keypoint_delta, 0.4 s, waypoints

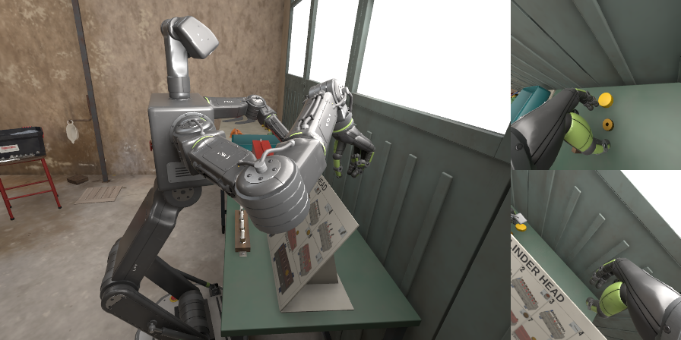R 250 267 612, 0 100 0, 94 0 33, 25, tips 15 27 124, 24 67 126, 6 67 125, -10 40 66, -21 39 60. L 269 522 1021, 3 100 1, -72 3 -69, 69, tips 14 -5 124, 24 -88 125, 6 -89 125, -10 -40 66, -21 -39 60. Base. Camera 1403, 1 40 92, 100 -3 0

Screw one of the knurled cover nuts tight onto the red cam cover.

R500501501495500497503500501t500500500i500500500m500501500r500500500l500500500 L503530496499502498502500508t500501500i500500500m500499500r500499499l500500500 B500500500
